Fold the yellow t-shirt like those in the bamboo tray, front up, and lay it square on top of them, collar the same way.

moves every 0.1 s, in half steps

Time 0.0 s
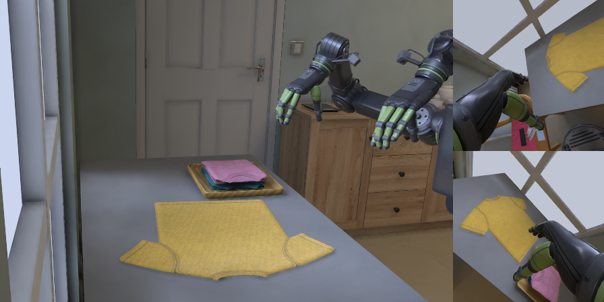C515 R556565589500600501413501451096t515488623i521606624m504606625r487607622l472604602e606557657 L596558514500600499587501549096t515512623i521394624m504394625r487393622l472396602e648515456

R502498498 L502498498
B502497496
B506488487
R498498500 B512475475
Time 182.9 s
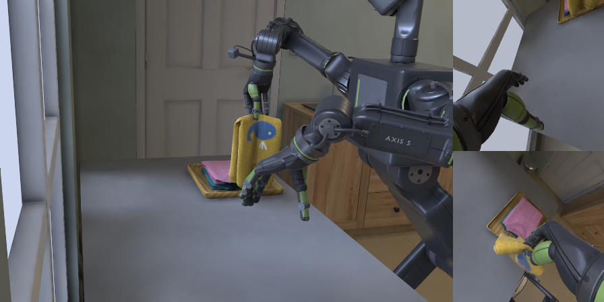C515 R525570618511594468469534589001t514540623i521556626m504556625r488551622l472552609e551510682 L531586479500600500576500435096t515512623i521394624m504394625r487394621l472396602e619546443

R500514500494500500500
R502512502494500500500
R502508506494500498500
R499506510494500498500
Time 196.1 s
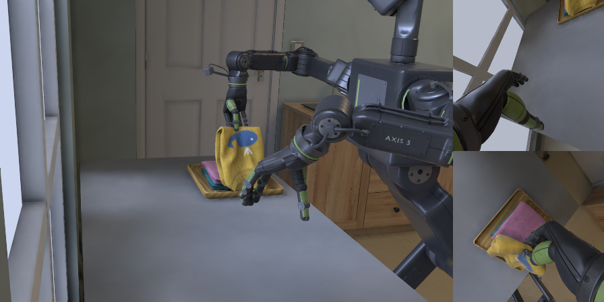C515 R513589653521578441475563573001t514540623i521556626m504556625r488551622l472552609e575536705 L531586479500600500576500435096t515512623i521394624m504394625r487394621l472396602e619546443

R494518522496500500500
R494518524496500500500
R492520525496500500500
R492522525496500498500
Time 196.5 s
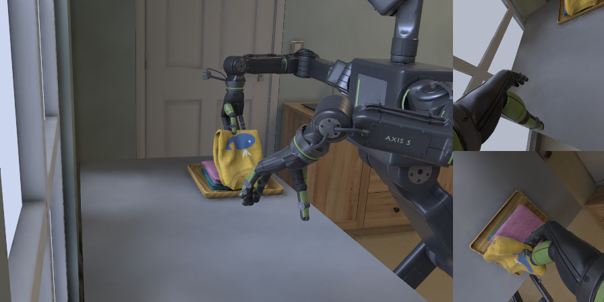C515 R512592658522576439475565571001t514540623i521556626m504556625r488551622l472552609e576538705 L531586479500600500576500435096t515512623i521394624m504394625r487394621l472396602e619546443

R494524526496500498500
R492524525494502500500
R492524525494502500500
R494524524496500498500
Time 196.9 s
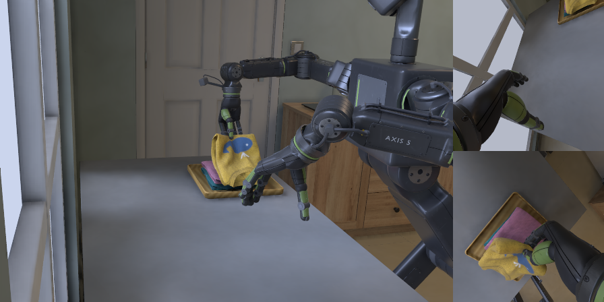C515 R510599664522573435476569569001t514540623i521556626m504556625r488551622l472552609e577539705 L531586479500600500576500435096t515512623i521394624m504394625r487394621l472396602e619546443

R494524522496500498500
R494524520496500500500
R494522520496500500500
R494520520496500500500
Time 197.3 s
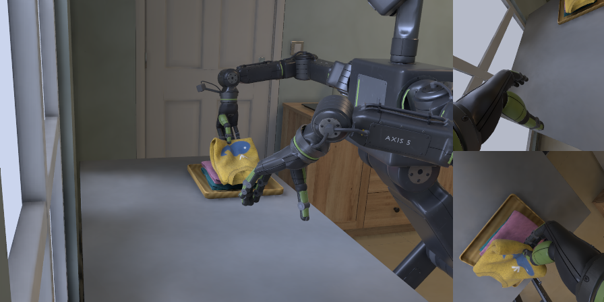C515 R508604668524571433477571567001t514540623i521556626m504556625r488551622l472552609e576539705 L531586479500600500576500435096t515512623i521394624m504394625r487394621l472396602e619546443

R495520516496500500500
R497518514496500500500
R497516514496500500500
R499514510
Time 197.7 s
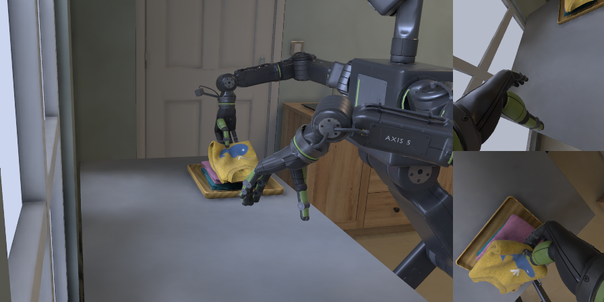C515 R507609672524568431477573564001t514540623i521556626m504556625r488551622l472552609e575540705 L531586479500600500576500435096t515512623i521394624m504394625r487394621l472396602e619546443

R499510508498502498500
R500504504
R500500502500500500500
hold
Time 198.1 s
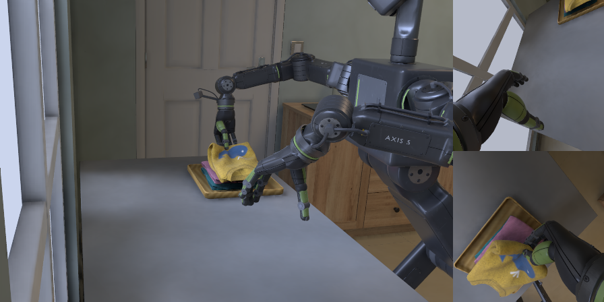C515 R507610673524567430478574563001t514540623i521556626m504556625r488551622l472552609e574540705 L531586479500600500576500435096t515512623i521394624m504394625r487394621l472396602e619546443

hold
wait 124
R500500502
R500502506
R499504510
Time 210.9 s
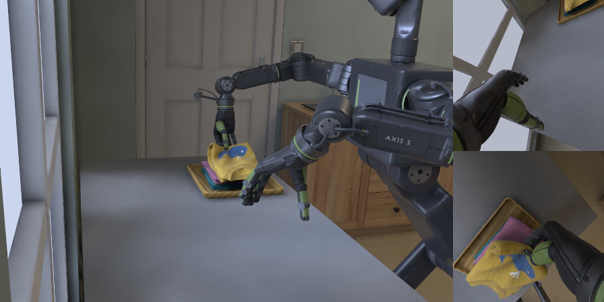C515 R506611673524567430478574564001t514540623i521556626m504556625r488551622l472552609e574540704 L531586479500600500576500435096t515512623i521394624m504394625r487394621l472396602e619546443

R497504512
R495504512
R495506512
R497506514
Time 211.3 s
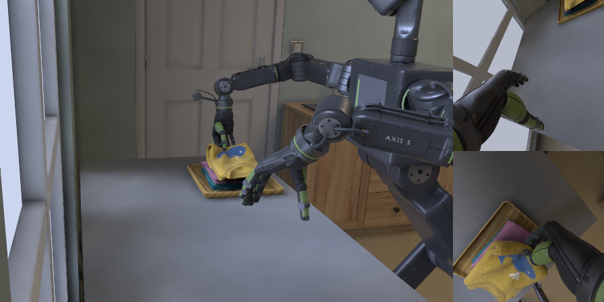C515 R505612676524567430478574563001t514540623i521556626m504556625r488551622l472552609e573540704 L531586479500600500576500435096t515512623i521394624m504394625r487394621l472396602e619546443

R497508512
R497508512
R497506510
R497506508
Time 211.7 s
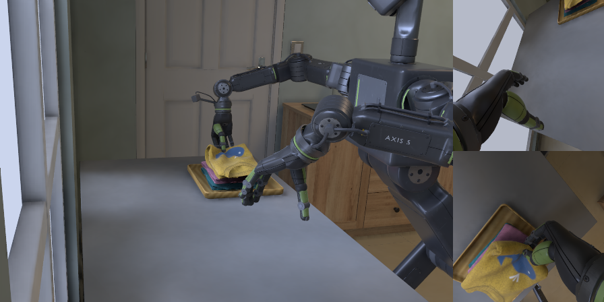C515 R504614679524567430478574564001t514540623i521556626m504556625r488551622l472552609e572540704 L531586479500600500576500435096t515512623i521394624m504394625r487394621l472396602e619546443

R499506508
R500506506
R500506506
R500506504
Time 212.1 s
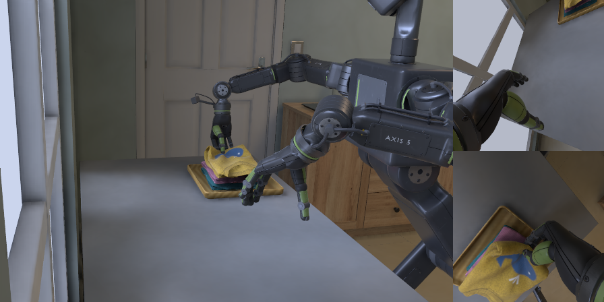C515 R504616680524567430478574564001t514540623i521556626m504556625r488551622l472552609e571540703 L531586479500600500576500435096t515512623i521394624m504394625r487394621l472396602e619546443

R500504504
hold
R502498500
hold
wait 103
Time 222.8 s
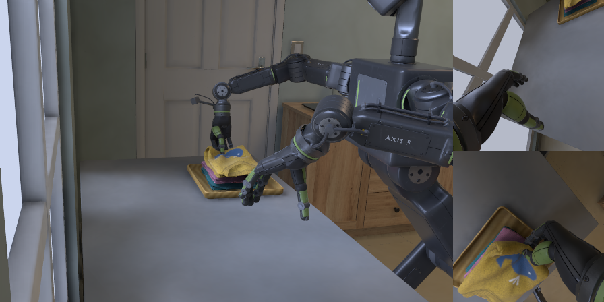C515 R504617680524567430478574564001t514540623i521556626m504556625r488551622l472552609e571541703 L531586479500600500576500435096t515512623i521394624m504394625r487394621l472396602e619546443

R502498500502500500500t502509496i500494497m500499499r500502500l500502500
R502498498506500502500t501497499i500504499m500507500r499511501l498510501
R502498498508500503500t501484501i500514500m500515501r500516500l499516501
R502496500506500502500t500480502i500516501m500516501r500518500l501518500
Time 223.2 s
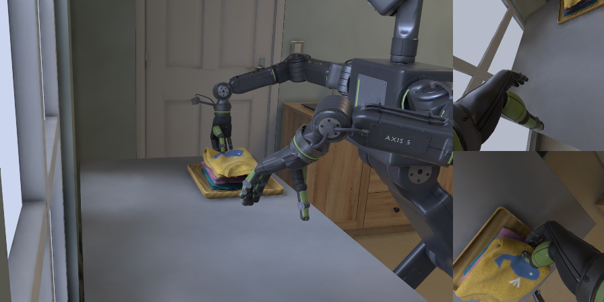C515 R504617680524570433477571566020t515531624i521565625m504567625r487564622l471565611e571540703 L531586479500600500576500435096t515512623i521394624m504394625r487394621l472396602e619546443

R502496500506500502500i500513500r501511499l502513499
R502496500508500503500i500505500m500504500r500507500
R500498500508500503500l500503499
R502498500506500502500
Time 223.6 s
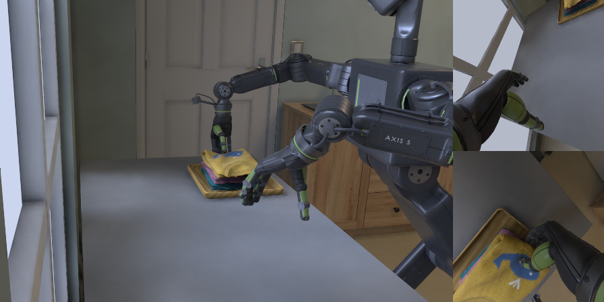C515 R504617681523574436476568570038t515520625i521574625m504573626r488573622l472575609e572540704 L531586479500600500576500435096t515512623i521394624m504394625r487394621l472396602e619546443

R502498498506500502500l500501500
R502496500508500503500
R500496500508500503500
R502498502506500502500
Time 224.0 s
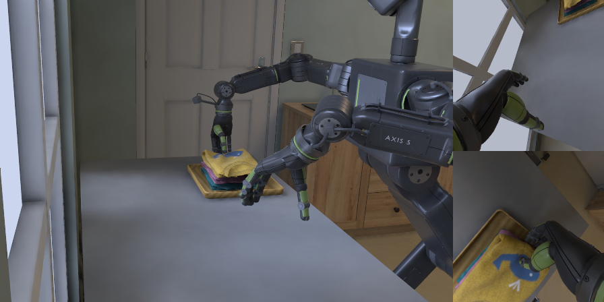C515 R503617681521578440475563573039t514520625i521573626m504573626r487573622l472576609e573540704 L531586479500600500576500435096t515512623i521394624m504394625r487394621l472396602e619546443

R502498502506500502500
R500496502508500503500
R500496506508500503500
R499496508508500503500
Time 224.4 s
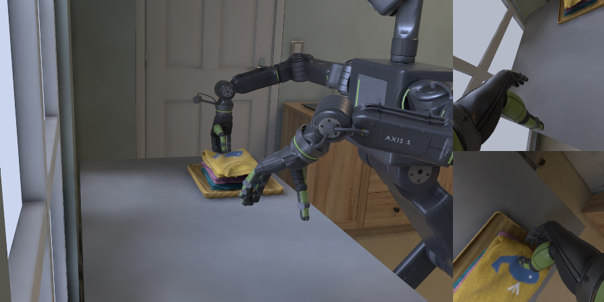C515 R503617682520580444474559576039t514520625i521573626m504573626r487573622l472576609e573540704 L531586479500600500576500435096t515512623i521394624m504394625r487394621l472396602e619546443

R497496512508500505500
R497496514508500505500
R497496516508500503500
R497496516508500503500
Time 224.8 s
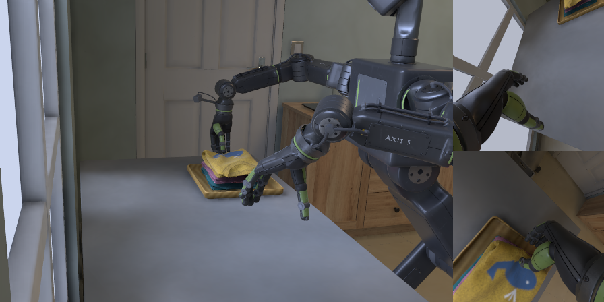C515 R502617685518585450472553580039t514520625i521573626m504573626r487573622l472576609e573540704 L531586479500600500576500435096t515512623i521394624m504394625r487394621l472396602e619546443

R497496516506500502500
R497496516506500502500
R497494514
R497494514502500500500
